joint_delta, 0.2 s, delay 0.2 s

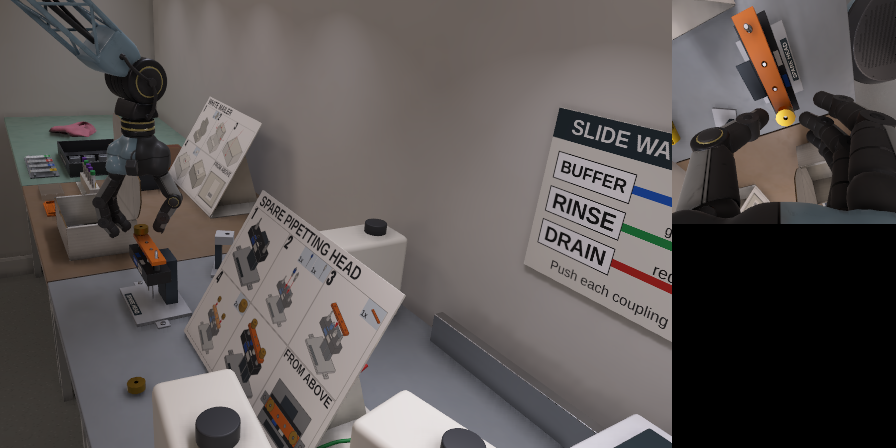R joints 27 37 40 106 -31 49 -136, 696 38 158, -1 0 -100, -97 25 1, 41, tips 0 -33 176, 30 47 178, 0 31 178, -30 46 178. Torso joints 477. Camera 636 -1048 592, 38 85 -37, 92 -37 8

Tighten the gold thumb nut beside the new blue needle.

R542528567501436523247499t500499500i500500500m500501500r500500500
